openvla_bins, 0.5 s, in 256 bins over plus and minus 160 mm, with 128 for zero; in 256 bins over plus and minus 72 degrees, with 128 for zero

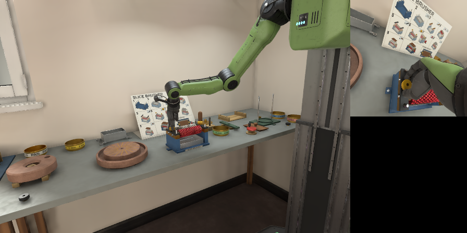R -16 56 1055, 7 99 13, -3 -12 99, 26, tips 13 26 125, 25 67 125, 6 67 125, -10 41 58. Base. Camera 438, -5 -97 -25

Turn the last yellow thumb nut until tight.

130 128 129 136 47 114 83 129 126 128 127 130 128 128 130 128 128 127 132 128 128 128
